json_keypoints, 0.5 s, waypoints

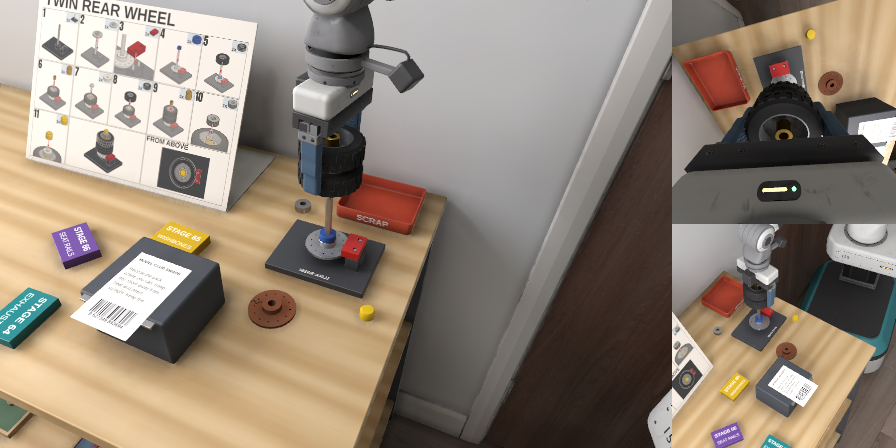R 630 -206 165, 1 0 -100, 34 94 0, 83. Camera 553 304 492, 10 -77 -63, -99 -17 4
{"arm": {"points": [629.1, -205.4, 284.6, 612.6, -253.8, 164.5, 647.4, -157.2, 164.7]}}

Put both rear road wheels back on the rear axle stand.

{"arm": {"points": [629.7, -205.5, 270.2, 614.9, -249.2, 150.2, 646.4, -162.0, 150.3]}}
